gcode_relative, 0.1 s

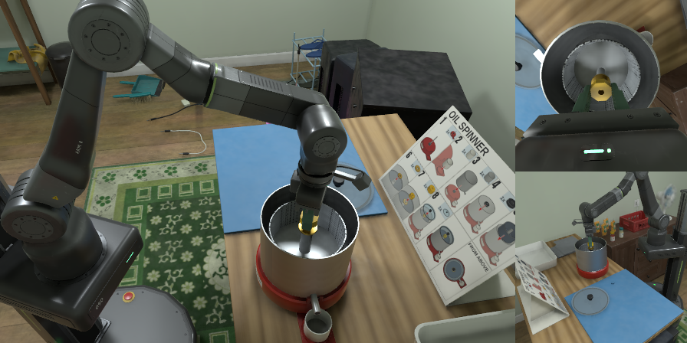R 591 172 1048, 0 0 -100, -2 -100 0, 36. Base. Camera 649 -356 1688, -22 68 -70, 95 31 -1

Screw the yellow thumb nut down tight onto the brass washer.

G91 G1 X-0.1 Y0.7 Z-1.7 A0.0 B0.0 C0.0 S0.2
